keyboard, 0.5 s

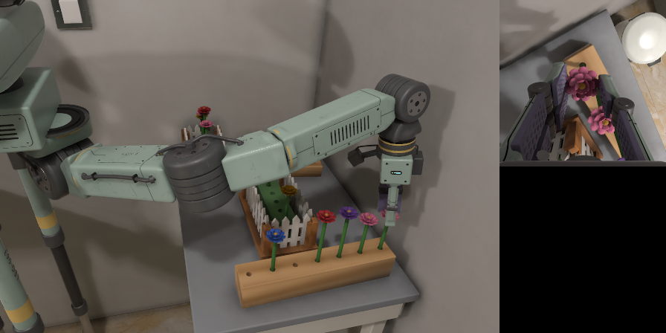R 300 494 592, 14 99 -4, -25 0 -97, 33. Camera 662, 2 55 83, 100 -3 0

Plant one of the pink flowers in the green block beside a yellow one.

> x12
